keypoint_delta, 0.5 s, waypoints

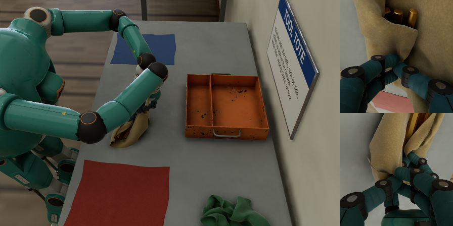R -110 916 928, -29 93 22, -96 -29 -3, 0, tips 0 -2 144, 12 6 146, -12 7 146. L -156 980 944, -28 86 -42, 96 24 -16, 0, tips 0 4 146, 12 -4 147, -12 -4 147. Base. Camera 1022, 0 71 70, 100 0 0

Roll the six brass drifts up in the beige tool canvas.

R502498500504501500496499500t500527481i500477487m500479488 L513504497494502505486498507t500468478i500525485m500524486 B500500500
